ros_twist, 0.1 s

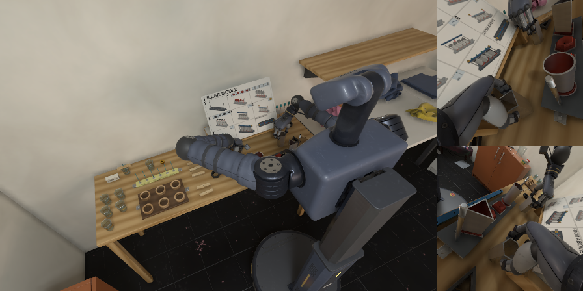R 554 -172 76, 0 -1 -100, -18 98 -1, 42, tips 15 17 124, 24 73 126, 7 74 125, -9 40 66, -21 39 60. L 541 126 77, 0 0 -100, -70 72 0, 38, tips 15 -22 124, 24 -75 125, 6 -75 125, -10 -40 64, -21 -39 58. Base. Camera -286 486 1097, 66 -20 -72, -37 -93 -8

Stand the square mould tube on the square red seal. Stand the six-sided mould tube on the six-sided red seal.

right_twist: {linear: {x: 0.000, y: 0.000, z: 0.000}, angular: {x: 0.00, y: 0.00, z: 0.00}}
right_gripper: {position: 0.024}
right_thumb: {thumb_x: 0.009, thumb_y: 0.114, thumb_z: -0.040}
right_index: {index_x: -0.004, index_y: -0.057, index_z: -0.020}
right_middle: {middle_x: 0.000, middle_y: -0.047, middle_z: -0.029}
right_ring: {ring_x: 0.000, ring_y: -0.010, ring_z: -0.010}
right_little: {little_x: 0.010, little_y: 0.000, little_z: -0.010}
left_twist: {linear: {x: 0.000, y: 0.000, z: 0.000}, angular: {x: 0.00, y: 0.00, z: 0.00}}
left_gripper: {position: 0.022}
left_thumb: {thumb_x: 0.000, thumb_y: 0.000, thumb_z: 0.000}
left_index: {index_x: 0.000, index_y: 0.000, index_z: 0.000}
left_middle: {middle_x: 0.000, middle_y: 0.000, middle_z: 0.000}
left_ring: {ring_x: 0.000, ring_y: 0.000, ring_z: -0.015}
left_little: {little_x: 0.000, little_y: 0.000, little_z: 0.000}
cmd_vel: {linear: {x: 0.000, y: 0.000}, angular: {z: 0.00}}
